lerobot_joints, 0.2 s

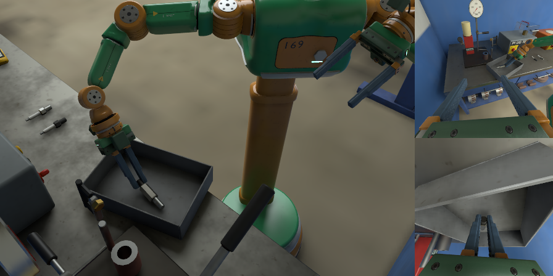R joints 76 97 -110 75 -33 51 87, 313 -408 28, 45 39 -80, -65 76 1, 13. L joints 65 37 -20 141 -93 88 35, 317 6 312, 41 -76 -50, -85 -52 9, 80. Torso joints 825. Camera 859 -262 756, -68 3 -73, 4 100 0
{"right_j1.pos": 75.6, "right_j2.pos": 97.2, "right_j3.pos": -109.9, "right_j4.pos": 75.5, "right_j5.pos": -33.5, "right_j6.pos": 50.8, "right_j7.pos": 86.8, "right_grip.pos": 16, "left_j1.pos": 65.2, "left_j2.pos": 36.9, "left_j3.pos": -19.5, "left_j4.pos": 141.1, "left_j5.pos": -92.8, "left_j6.pos": 88.1, "left_j7.pos": 34.7, "left_grip.pos": 100, "t1.pos": 825.1}

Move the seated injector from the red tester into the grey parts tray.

{"right_j1.pos": 75.4, "right_j2.pos": 97.0, "right_j3.pos": -110.0, "right_j4.pos": 75.6, "right_j5.pos": -33.5, "right_j6.pos": 50.3, "right_j7.pos": 87.1, "right_grip.pos": 0, "left_j1.pos": 65.1, "left_j2.pos": 37.0, "left_j3.pos": -19.5, "left_j4.pos": 141.1, "left_j5.pos": -92.8, "left_j6.pos": 88.1, "left_j7.pos": 34.7, "left_grip.pos": 100, "t1.pos": 825.2}
